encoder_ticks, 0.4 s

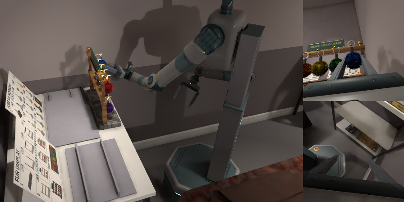R joints -32 10 -14 125 -150 69 -68, 260 -66 741, 24 55 -80, 96 -22 14, 128. L joints 37 0 -48 47 -94 -91 106, 769 207 1034, 58 64 51, 74 -67 -1, 55. Torso joints 831. Base. Camera -236 1556 1828, 35 -76 -54, -90 -44 5
1684,2158,1890,3474,337,2830,1275,128,2470,2045,1496,2585,982,1016,3253,55,831,0,0,2048

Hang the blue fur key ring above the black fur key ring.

1684,2158,1891,3474,337,2830,1275,128,2497,2045,1507,2515,996,1036,3309,45,831,0,0,2048
